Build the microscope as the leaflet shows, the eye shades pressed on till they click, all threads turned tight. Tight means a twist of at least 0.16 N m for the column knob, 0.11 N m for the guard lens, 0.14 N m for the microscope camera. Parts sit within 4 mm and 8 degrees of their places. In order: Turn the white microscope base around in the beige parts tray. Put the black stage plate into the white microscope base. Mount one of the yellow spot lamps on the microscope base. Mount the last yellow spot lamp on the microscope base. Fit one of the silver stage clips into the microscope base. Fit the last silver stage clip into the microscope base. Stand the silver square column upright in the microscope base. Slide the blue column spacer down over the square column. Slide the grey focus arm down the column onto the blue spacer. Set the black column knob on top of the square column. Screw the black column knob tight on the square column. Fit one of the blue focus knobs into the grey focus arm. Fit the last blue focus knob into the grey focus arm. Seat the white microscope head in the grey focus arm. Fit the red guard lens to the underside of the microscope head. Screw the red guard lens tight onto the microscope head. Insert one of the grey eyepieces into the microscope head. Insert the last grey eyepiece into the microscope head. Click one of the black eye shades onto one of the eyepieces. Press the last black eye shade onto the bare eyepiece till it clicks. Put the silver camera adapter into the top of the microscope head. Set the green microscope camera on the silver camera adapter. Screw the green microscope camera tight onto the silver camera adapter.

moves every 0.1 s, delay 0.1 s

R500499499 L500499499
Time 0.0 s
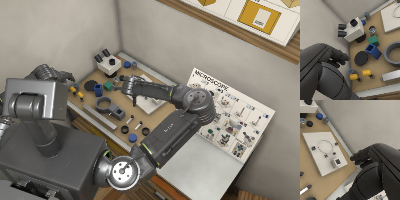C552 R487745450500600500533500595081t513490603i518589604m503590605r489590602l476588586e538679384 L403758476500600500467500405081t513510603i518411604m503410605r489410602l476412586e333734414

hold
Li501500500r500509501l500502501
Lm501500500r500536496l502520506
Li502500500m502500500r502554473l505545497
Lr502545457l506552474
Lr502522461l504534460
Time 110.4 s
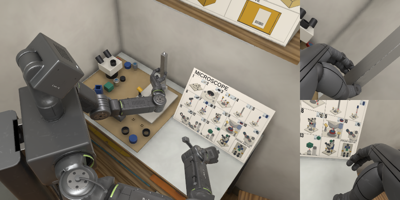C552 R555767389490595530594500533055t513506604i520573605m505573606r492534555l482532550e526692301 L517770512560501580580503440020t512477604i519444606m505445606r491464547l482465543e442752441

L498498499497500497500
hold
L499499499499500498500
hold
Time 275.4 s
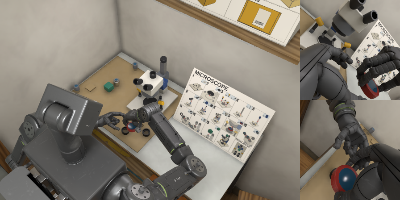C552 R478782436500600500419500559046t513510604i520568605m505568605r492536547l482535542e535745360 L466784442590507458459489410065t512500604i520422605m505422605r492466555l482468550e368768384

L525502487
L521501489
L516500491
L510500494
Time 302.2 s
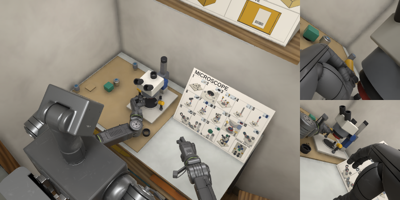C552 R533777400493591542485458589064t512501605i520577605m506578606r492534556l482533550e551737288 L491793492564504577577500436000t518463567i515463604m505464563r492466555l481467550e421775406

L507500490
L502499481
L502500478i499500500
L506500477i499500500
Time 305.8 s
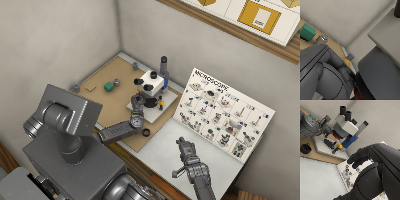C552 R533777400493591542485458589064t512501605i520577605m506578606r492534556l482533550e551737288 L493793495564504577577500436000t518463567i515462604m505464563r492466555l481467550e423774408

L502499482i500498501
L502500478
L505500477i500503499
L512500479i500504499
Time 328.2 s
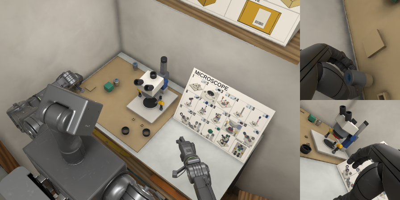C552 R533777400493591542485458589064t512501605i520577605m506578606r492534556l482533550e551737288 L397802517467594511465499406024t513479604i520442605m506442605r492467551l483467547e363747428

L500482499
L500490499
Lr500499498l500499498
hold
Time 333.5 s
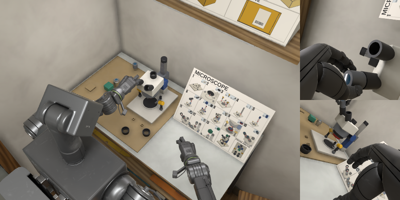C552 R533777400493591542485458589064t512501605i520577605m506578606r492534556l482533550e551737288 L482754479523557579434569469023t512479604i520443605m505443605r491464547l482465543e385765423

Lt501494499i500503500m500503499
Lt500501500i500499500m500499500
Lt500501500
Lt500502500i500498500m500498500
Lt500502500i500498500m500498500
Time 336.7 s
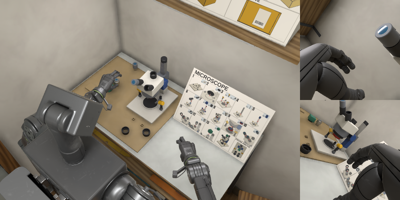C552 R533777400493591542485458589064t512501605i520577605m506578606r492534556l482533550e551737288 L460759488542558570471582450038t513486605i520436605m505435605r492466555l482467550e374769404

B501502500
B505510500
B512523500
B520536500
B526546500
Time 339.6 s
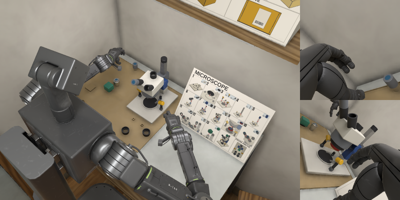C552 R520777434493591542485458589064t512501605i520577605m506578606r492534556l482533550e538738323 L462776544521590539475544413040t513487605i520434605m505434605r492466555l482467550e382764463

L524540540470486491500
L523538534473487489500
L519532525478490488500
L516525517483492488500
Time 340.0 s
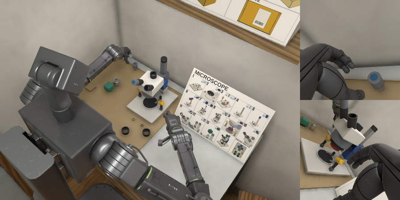C552 R520777434493591542485458589064t512501605i520577605m506578606r492534556l482533550e538737323 L471790557526596510493512401040t513487605i520434605m505434605r492466555l482467550e404757472

L509515509
hold
L500501500499499499500
hold
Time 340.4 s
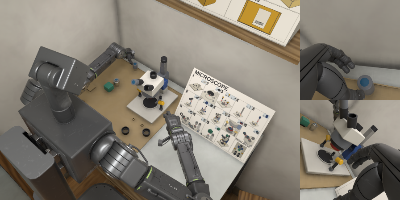C552 R520777434493591542485458589064t512501605i520577605m506578606r492534556l482533550e538737322 L474795560534594500499500400040t513487605i520434605m505434605r492466555l482467550e414751476

hold
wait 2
L504511499
L508521499501500499500
L510526499
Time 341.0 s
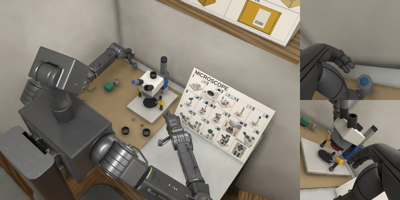C552 R520777434493591542485458589064t512501605i520577605m506578606r492534556l482533550e538737323 L475796560534594500499500400040t513487605i520434605m505434605r492466555l482467550e414750476

L508521499
L504513498
hold
L499500499
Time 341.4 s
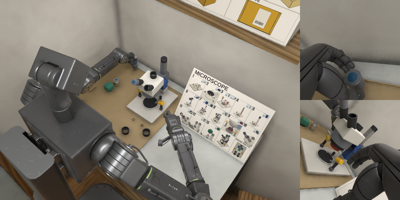C552 R520777434493591542485458589064t512501605i520577605m506578606r492534556l482533550e538737323 L478804560535594500499500400040t513487605i520434605m505434605r492466555l482467550e420748476

Lt500497500i500503500m500503500
Lt500494500i500505500m500505500
Lm500505500
Lt500495500i500505500m500505500
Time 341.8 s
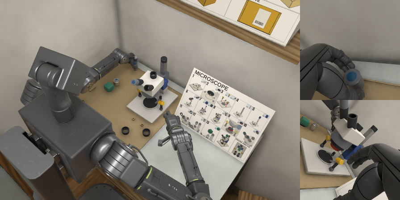C552 R520777434493591542485458589064t512501605i520577605m506578606r492534556l482533550e538737322 L478805560535594500499501400036t513485605i520436605m505437605r492466555l482467550e420748476

Lt500496500i500504500m500505500
Lt500496500i500504500m500505500
Lt500500499i500504500m500503500
Li500504500m500500499
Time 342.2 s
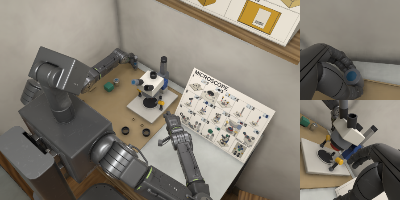C552 R520777434493591542485458589064t512501605i520577605m506578606r492534556l482533550e538737322 L478805560535594500499501400026t513481605i520442605m505442606r492466555l482467550e420748476

Lt500498499i500501500m500501499
Lt500491499i500501500m500504499
Lt501486498i499503499m500507499r500500498l500500498
Ll501500498
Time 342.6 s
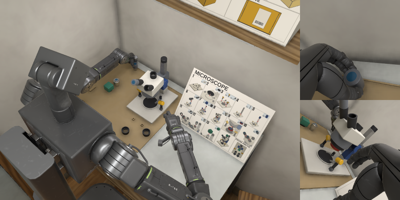C552 R520777434493591542485458589064t512501605i520577605m506578606r492534556l482533550e538737322 L478805560535594500499501400026t513481604i520443605m505442605r492466555l482467550e420748476

Li499505499m499507498r500500498
Lr500500498l501499498
L499498499r500500498l500500498
L499494499i500506498m500507497r500500498
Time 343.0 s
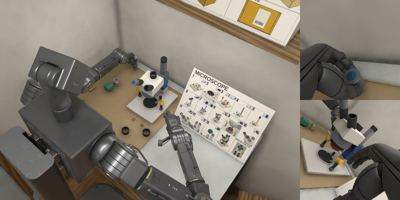C552 R520777434493591542485458589064t512501605i520577605m506578606r492534556l482533550e538737322 L478805560535594500499501400024t513479605i520443605m505443606r492466553l483467547e420748476

L499488499t501488497r500500498l500500498
L499480499r500500498
L498477499t501487497r500500498l500499498
L498481499t501486497r500500498
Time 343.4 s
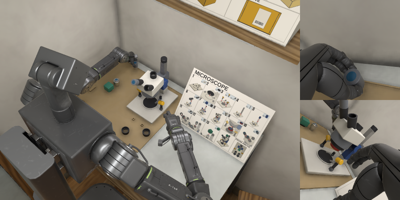C552 R520777434493591542485458589064t512501605i520577605m506578606r492534556l482533550e538737322 L478802560535594500499501400023t513480605i520444605m505443605r492466550l482466545e419749476

Lt501484496i499506499m500508497r500499498l500499498
hold
hold
L503488487503505500500r500499499
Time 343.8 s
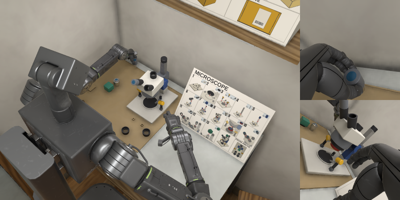C552 R520777434493591542485458589064t512501605i520577605m506578606r492534556l482533550e538737322 L478797560535594500499501400023t513479605i520444605m505443605r492465548l482465543e417749476

L507475474508511500500e477521490
L510461460513519501500
L510452451516524501500
L510448446518528502500
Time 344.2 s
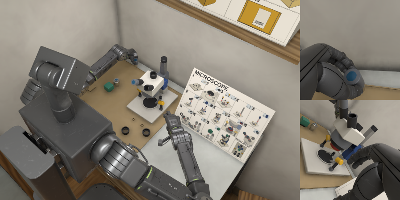C552 R520777434493591542485458589064t512501605i520577605m506578606r492534556l482533550e538737322 L480790554534594504489508401023t513479605i520444605m505443605r492464547l482465543e411755473

L510447443519531503500
L509447442520532504500
L507448442521533504500
L505449441521533504500
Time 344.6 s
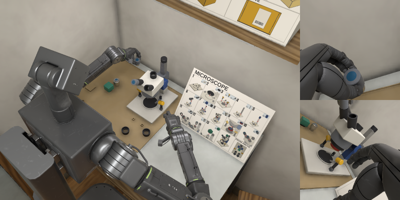C552 R520777434493591542485458589064t512501605i520577605m506578606r492534556l482533550e538737323 L483773536534593514457528414023t513479605i520444605m505443605r492464547l482465543e397760470

L505450440521533504500
L504452438520533505500
L504454437520533505500
L504458434519533506500
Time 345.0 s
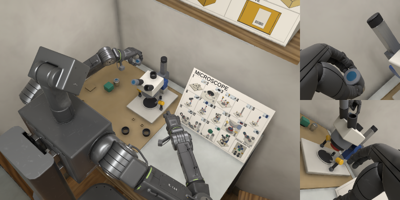C552 R520777434493591542485458589064t512501605i520577605m506578606r492534556l482533550e538737323 L485755516536590524428543446023t513479605i520444605m505443605r492464547l482465543e387757472

L504463432518532506500
L505471429517531506500
L507481427516530506500
L508497429514527506500
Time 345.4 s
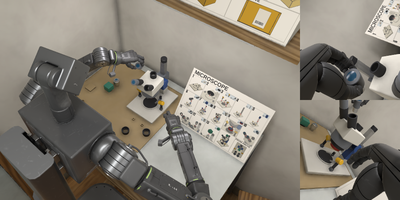C552 R520777434493591542485458589064t512501605i520577605m506578606r492534556l482533550e538737323 L486742493540587530412546487023t513479605i520444605m505443605r492464547l482465543e383751477

L510511434511523506500
L509521448507518505500
L508522463504512504500
L504515480502507502500
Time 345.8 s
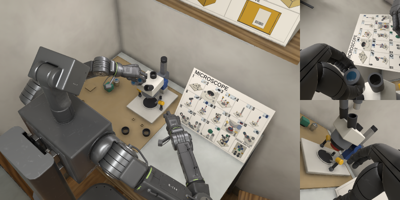C552 R520777434493591542485458589064t512501605i520577605m506578606r492534556l482533550e538737323 L490744471543585531410539518023t513479605i520444605m505443605r492464547l482465543e387751478

L501508491
L499502497
L499500499
hold
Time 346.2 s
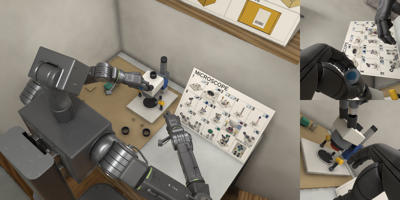C552 R520777434493591542485458589064t512501605i520577605m506578606r492534556l482533550e538737323 L491748466543585530410537524023t513479605i520444605m505443605r492464547l482465543e387753476

hold
L500501501
L501502503500501499500
L502504504
L502504504500501499500
L502504503
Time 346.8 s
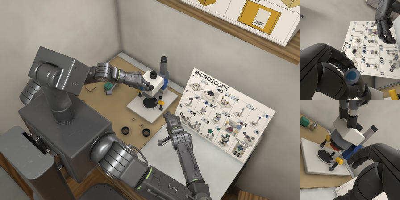C552 R520777434493591542485458589064t512501605i520577605m506578606r492534556l482533550e538737323 L492749467544585529411537525023t513479605i520444605m505443605r492464547l482465543e387753476

L502504503
L502504503
L502504503
L502504504
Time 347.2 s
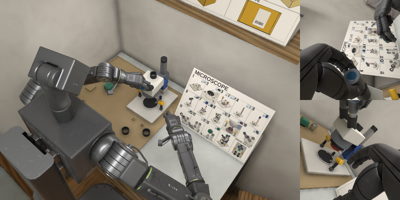C552 R520777434493591542485458589064t512501605i520577605m506578606r492534556l482533550e538737323 L493751468544585529411538525023t513479605i520444605m505443605r492464547l482465543e387753476

L502504504
L502504504
L502504503
L501503502
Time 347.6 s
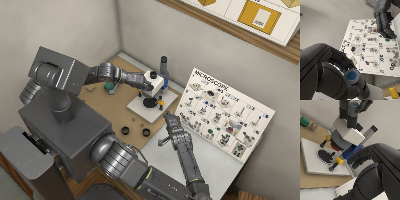C552 R520777434493591542485458589064t512501605i520577605m506578606r492534556l482533550e538737323 L494752469544585529411538525023t513479605i520444605m505443605r492464547l482465543e387754476

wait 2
Lt501488497i499505499m500506498
Lt500496499i500502499m500502499
Lt500501500i500499500m500499500
Lt500501500m500499500
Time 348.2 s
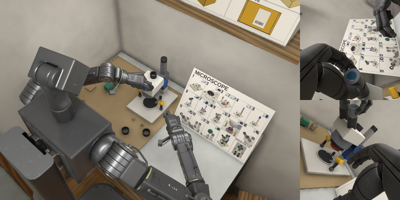C552 R520777434493591542485458589064t512501605i520577605m506578606r492534556l482533550e538737323 L494753470544585529411538525025t513481605i520443605m505443605r492464547l482465543e387754476

Lt500502500i500498500m500498500
Lt500502500i500497500m500497500
Lt500505500i500494500m500494500r500500501l500500501
Li500494500r500501504l501502502
Lm500496500r500501503l500501503
Lr500501506l501502504
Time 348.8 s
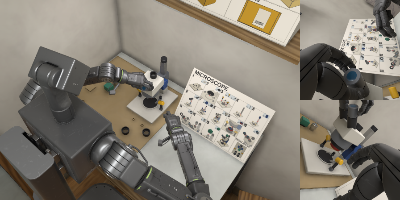C552 R520777434493591542485458589064t512501605i520577605m506578606r492534556l482533550e538737323 L494753470544585529411538525035t513485605i520437605m505437605r492465549l482466543e387754476

R497501500499500500500t501502500i500497500m500498500 L498498499t499500500l500501505
R488511506495501500500t501505500i500495500m500496500 L493490496500500499500r500501504
R475522512490502501500m500496500 L486482491500500498500
R462533518483505500500t500502500i499500500m500499500 L473487485498497493500
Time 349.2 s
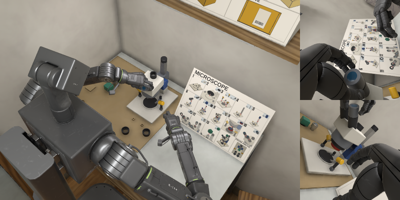C552 R519778435493591540485459590060t513503605i520575605m506576606r492534556l482533550e537739323 L494753470544585529411538525038t513486605i520435605m505435605r492466554l482468549e387753476

R455539520478507499500t500505500i500497500m500497499r500500499 L462501481496494488500l500500501
R451540521475509498500t500502500i500499500r500501500 L457520484493490483500
R452537519476510496500t500504500i500498500r500500499 L459532491492488479500
R460531515481509496500t500499500m500499500r500500501 L466543502490484477500
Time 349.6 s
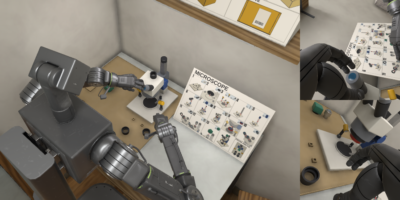C552 R505791441495598519492481598052t513507605i520572605m506573605r492534555l482533550e530755338 L483751465552580529415549518038t512486605i520435605m505435605r492466555l482468550e373756470

R470523511487507496500t500499500 L471551511489481476500
R482514506t500499500 L477555520489479476500
L482553525489477477500
L487540525491479481500
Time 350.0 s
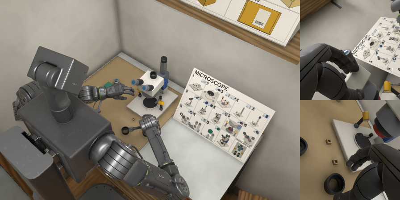C552 R494800445499600500500500600052t513507605i520572605m506572605r492534556l482533550e521764351 L474766468567567531431572494038t512486605i520435605m505435605r492466555l482468550e355765442

L492525521492482485500
Rr500500499 L496512513495488491500
L498505506498493496500
hold
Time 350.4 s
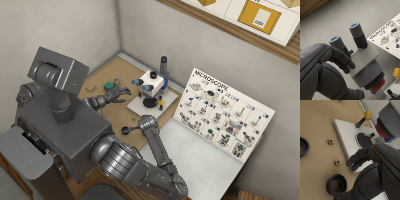C552 R493801445500600500500500600052t513507605i520572605m506572605r492534556l482533550e520765352 L471776476572557539449582474038t512486605i520435605m505435605r492466555l482468550e361771420

hold
hold
hold
hold
R500500499
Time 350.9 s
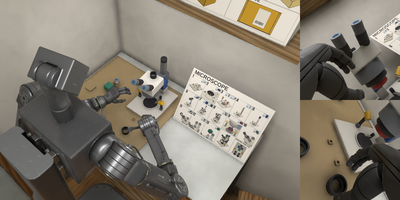C552 R493801445500600500500500600052t513507605i520572605m506572605r492534555l482533550e520765352 L470777476572557541450582472038t512486605i520435605m505435605r492466555l482468550e362772418

R501500499
hold
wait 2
R501511500
R502521500
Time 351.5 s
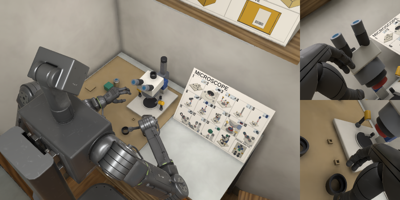C552 R494801445500600500500500600052t513507605i520572605m506572605r492534555l482533550e520765352 L470777476572557541450582472038t512486605i520435605m505435605r492466555l482468550e362772418

R501525500
R501521499
R500513499
hold
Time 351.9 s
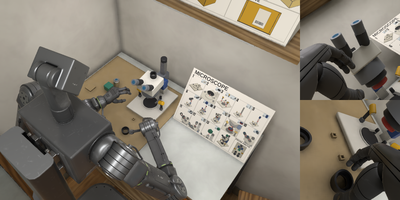C552 R494808445500600500500500600052t513507605i520572605m506572605r492534555l482533550e519766351 L470777476572557541450582472038t512486605i520435605m505435605r492466555l482468550e362772418

hold
Rt500502500i500497500m500497500
Rt500505500i500495500m500495500
hold
Rt500505500i500495500m500495500
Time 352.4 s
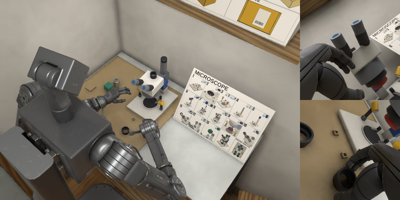C552 R494810445500600500500500600048t513509605i520569605m506569605r492534555l482533550e518766351 L470777476572557541450582472038t512486605i520435605m505435605r492466555l482468550e362772418

Rt500504500i500495500m500495500
Rt500504500i500495500
Rt500504500i500495500m500496500
Rt500499500i500495500m500501500
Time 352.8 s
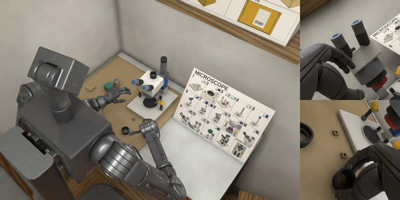C552 R494810445500600500500500600038t513513605i520563605m505564605r492534555l482533550e518766351 L470777476572557541450582472038t512486605i520435605m505435605r492466555l482468550e362772418

Rt500508499i500497499m500497499
Rt501517496i499494498m500493498r500500498l501500498
Rt502525494i499491498m499490497
Rt502522495i499489498r500500497
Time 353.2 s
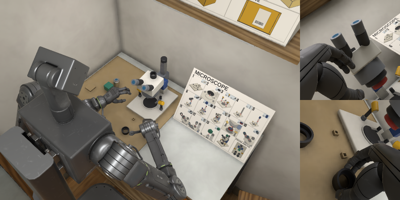C552 R495810445500600500500500600035t513514604i520562605m506563605r492534555l482533550e518766351 L470777476572557541450582472038t512486605i520435605m505435605r492466555l482468550e362772418

R499498499t502522495i499487498m499488497l501500498
R499493499m500488497r500500498
R499488499r500500498l500500498
R500481500
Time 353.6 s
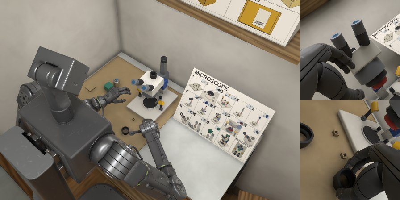C552 R494809445500600500500500600034t513515604i520561605m505562605r492534552l483533547e518766351 L470777476572557541450582472038t512486605i520435605m505435605r492466555l482468550e362772418

R500478500t502523494i498489497r500500498l500500498
R500483499
R499491499r500500498l500501498
hold
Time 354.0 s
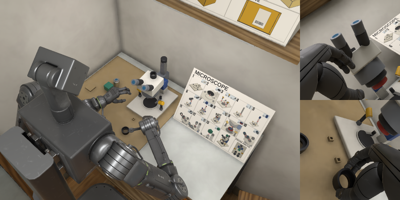C552 R494803445500600500500500600034t513515604i520561605m505562605r492533550l482533545e520765351 L470777476572557541450582472038t512486605i520435605m505435605r492466555l482468550e362772418

hold
Rr500501499l500501499
R499496500
R496482503505498497500
R493465507511495494500
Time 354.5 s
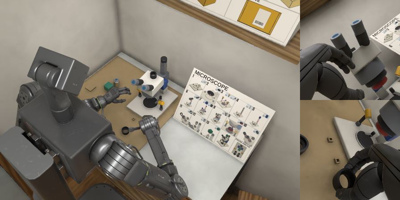C552 R494802445500600500500500600034t513515604i520561605m505562605r492534548l482534543e520765352 L470777476572557541450582472038t512486605i520435605m505435605r492466555l482468550e362772418

R488449507516492489500r499501499
R486439506520490486500e509494504
R484434504522489482500e509493506
R484432505523488479500
